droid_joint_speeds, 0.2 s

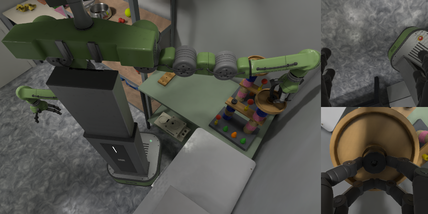R joints 90 84 -9 33 127 138 28, 76 -840 1141, 0 0 -100, 99 16 0, 27, tips 18 -21 145, 18 22 146, -18 4 140, -18 -5 140. L joints 102 -18 30 94 130 135 148, 10 507 843, 0 0 -100, 51 -86 0, 126, tips 18 74 147, 18 -74 147, -18 -74 147, -18 74 147. Torso joints 774. Base. Camera -546 -357 1942, 53 9 -84, 12 -99 -3

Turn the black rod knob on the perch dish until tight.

[0.06, -0.03, -0.01, 0.07, -0.06, 0.07, 2.01, 0.91, 0.000, 0.000, 0.000, 0.000, 0.000, 0.000, 0.000, 0.000, 0.000, 0.000, 0.000, 0.000, 0.00, 0.00, 0.00, 0.00, 0.00, 0.00, 0.00, 0.00, 0.000, 0.000, 0.000, 0.000, 0.000, 0.000, 0.000, 0.000, 0.000, 0.000, 0.000, 0.000, 0.000, 0.000, 0.000, 0.00]
